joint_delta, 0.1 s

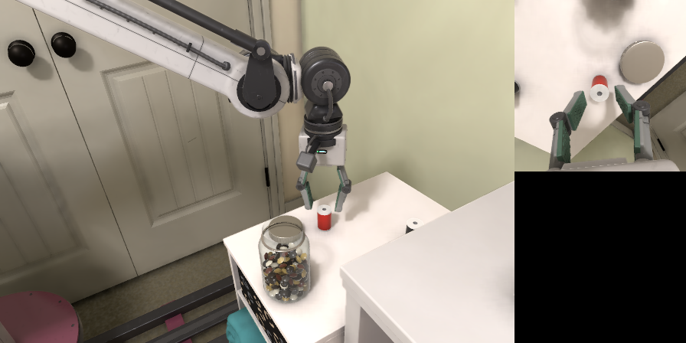R joints 26 65 122 0 90 -75, 798 -378 61, 0 0 -100, -75 66 0, 44. Torso joints 185. Camera 467 -852 509, 33 78 -54, 89 -45 -10

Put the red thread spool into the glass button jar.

R500509508500500500501
